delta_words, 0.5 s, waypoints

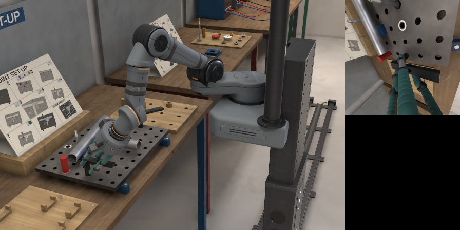R -321 829 1287, -59 77 25, 81 56 19, 35. Base. Camera 917, -2 45 89, 100 4 0

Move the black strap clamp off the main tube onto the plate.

R down 4 tipaway 0 close 10 B500500500
